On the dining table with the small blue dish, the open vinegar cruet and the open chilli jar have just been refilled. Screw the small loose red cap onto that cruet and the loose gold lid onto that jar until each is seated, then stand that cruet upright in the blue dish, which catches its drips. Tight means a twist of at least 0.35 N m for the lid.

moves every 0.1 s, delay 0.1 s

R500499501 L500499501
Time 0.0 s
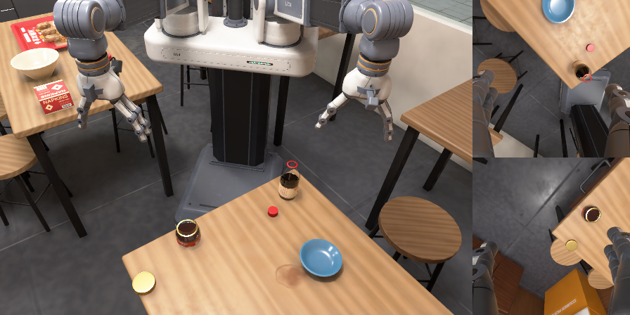C543 R433626406500600500598500479126t500425646i512574647m488574647e437570430 L568627406500600501402499521126t500575645i512426647m488426647e563571430

R500501501 L500500501
R500506501e500507500 L500506501e500507500
R500513501e500514500 L500513501e500515500
R500520501e500521501 L499520501e500522501
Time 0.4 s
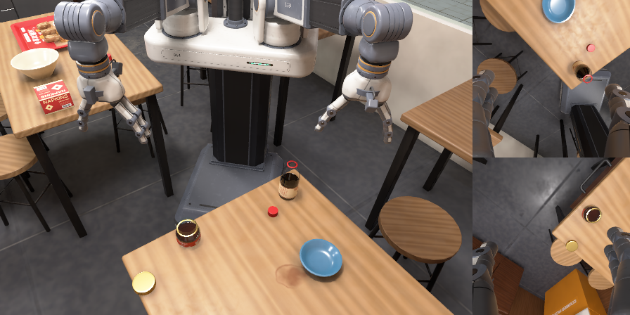C543 R433629406500600501598500479126t500425646i512574647m488574647e437573430 L568630406500600501402499521126t500575645i512426647m488426647e563574430

R500525501e500526501 L499524501e500526501
R500528502e500528501 L500528501e500528501
R500525502e500526501 L500525501e500526501
R500522501e500523500 L500523502e500524501
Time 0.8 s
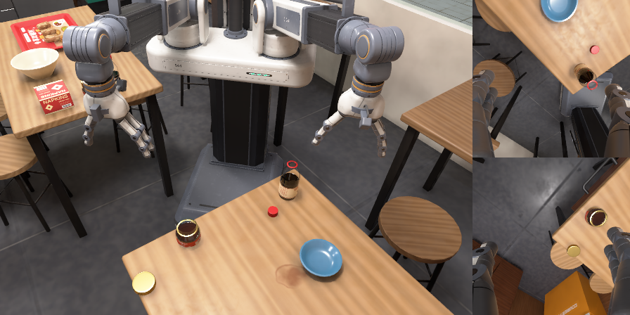C543 R433640406500600501598500479126t500425646i512574647m488574647e437584430 L568641406500600501402499521126t500575645i512426647m488426647e563585430

R500520501e500522500 L500521502e500522501
R500521501e500522500 L500521501e500523500
R500521501e500523500 L500521501e500522500
R500520501e500521500 L500520501e500521500
